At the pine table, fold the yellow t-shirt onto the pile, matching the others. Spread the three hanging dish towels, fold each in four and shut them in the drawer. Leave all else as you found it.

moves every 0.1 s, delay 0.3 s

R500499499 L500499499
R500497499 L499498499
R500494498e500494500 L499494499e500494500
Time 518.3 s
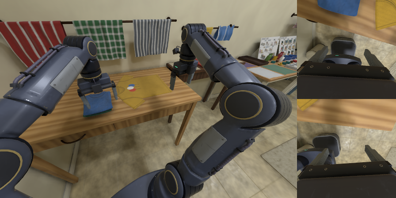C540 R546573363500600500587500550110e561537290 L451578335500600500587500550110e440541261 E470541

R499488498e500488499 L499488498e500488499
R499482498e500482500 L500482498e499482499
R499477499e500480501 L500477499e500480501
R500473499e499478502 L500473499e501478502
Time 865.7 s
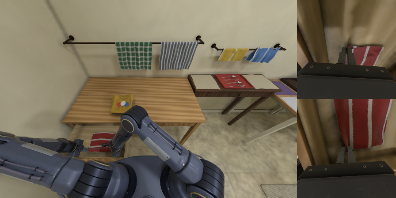C548 R444716305483598514502486599007e490589302 L380716304521597514496487599006e377585273 E500549

hold
hold
hold
hold
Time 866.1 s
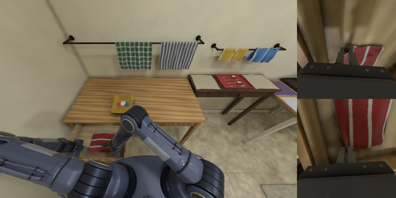C548 R444716305483598514502486599007e490589302 L380716304521597514496487599013e377585273 E500549

R501499498500500500504 L501499499501500500505
hold
hold
hold
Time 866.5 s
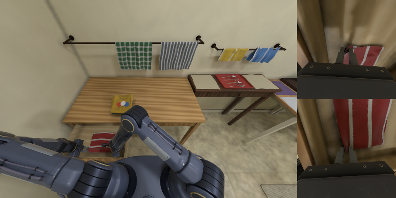C548 R444716305483598514502486599014e490589302 L380716304521597514496487599013e377585273 E500549

hold
hold
R501500499501500500503 L500499499
hold
R501497497500500500500 L501497497499500500503
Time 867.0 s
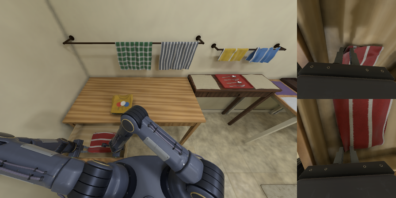C548 R444716305483598514502486599018e490589302 L380716304521597514496486599018e377585272 E500549

R501492494498500501500 L501492493498501500500
R501489492497499501500 L501488492498501501504
R501488493 L501487493498501501500
R501487496498500500500 L501487496498500500500
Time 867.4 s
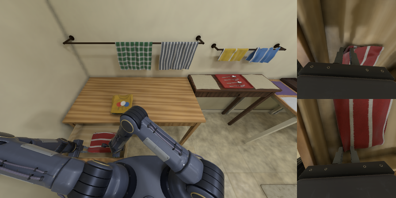C548 R444715304483598514502486599021e490589301 L380716304521597513496487599018e377585272 E500549

R500487498 L501487498498500500500
R500486499498500500503 L501487499498500500500
R501486500 L501486500
R501486500498499500500 L501485500498501500503
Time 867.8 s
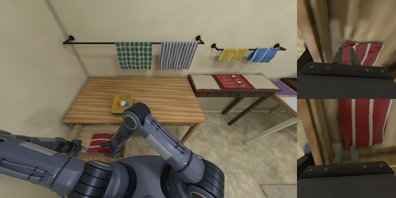C548 R444710302482598510502490599021e493586303 L380711302521597510497490599022e379580272 E500549

R501485501 L500485501
R501486502 L501485503
R501486504 L501485505
R501484507501501500500 L502483507502499500500
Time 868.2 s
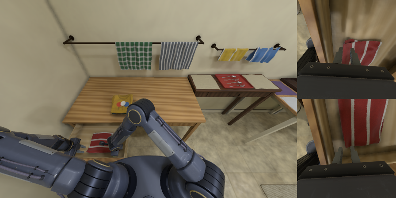C548 R444705302482598508501492600024e497583307 L380705302520598508498493600022e382575273 E500549

R502479510502501500500 L502480509
R503474512504501500503 L503475511503499500500
R505473513504500500500 L504472513504500500500
R506472513504500500505 L505471514504500500504
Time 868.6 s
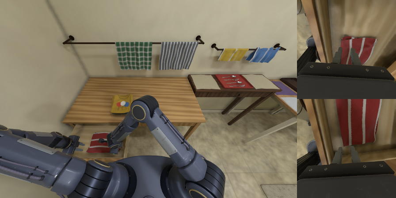C548 R444699305482598508501492600024e501579308 L381699304521597509497491600025e385570273 E500549

R506472514503501500500 L506472514503499500500
R506473513503501500500 L507473514503499499505
R507473514504501500500e517485502 L507472514504499500500e511485490
R508473513504501500500e516485500 L508473513504499500500
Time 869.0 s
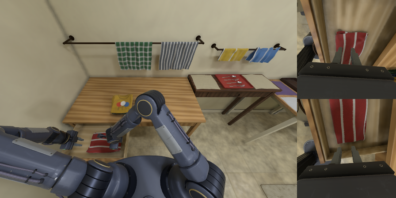C548 R446689310482598513501487599029e506571308 L382689309520597513497487599025e389562271 E500549

R510473513504501500500 L510473513505499500500
R511474513505500500503 L512474514505500500500
R513475513505500500500 L513475513505499500500
R514475513505501500504 L514475513504499500503
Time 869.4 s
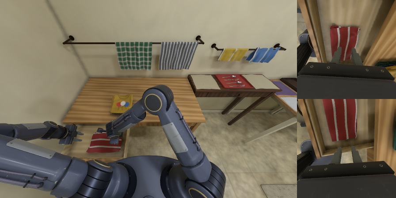C548 R448676317483597519503481598029e513565308 L385677316520596519495482598030e394556268 E500549

R517475513504501500500 L516474513505499500500
R518476513504501500505 L518475513505499500504
R519476513505501500500 L519476512505499500500
R519478512505501500500 L519477512504499499500
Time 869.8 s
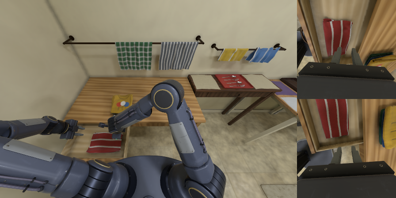C548 R453666322483595526504475597032e520557306 L390667322520595525494476597030e400550265 E500549

R519480511504501500500 L519479511504500499500
R516483509503501499500 L516483509503500500500
R512488506 L512488505502499500500
R507493503502500500500 L508492503502499500500
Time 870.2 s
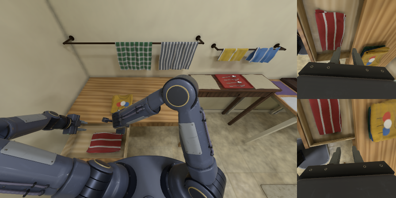C548 R461657328483593532505469595034e528551303 L397657327520593531493469595034e407544262 E500549

R504496501
hold
hold
hold
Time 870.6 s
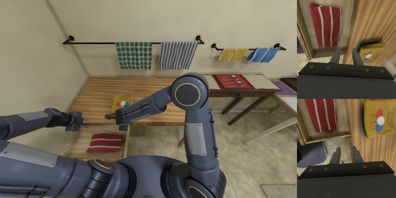C548 R465653330483592534506466594034e533547301 L401653330519592534492467594034e411541261 E500549

B503499500
B511494500
B523488500
B535481500
B545476500
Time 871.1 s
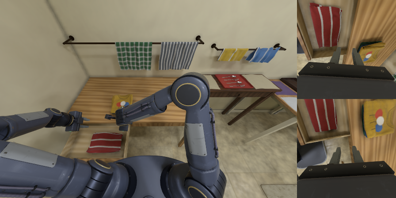C548 R465653331483592535505466594034e533547301 L401653330519592535492466594034e411541261 E500549

B552472500
B556470500
B558469500
B555471500
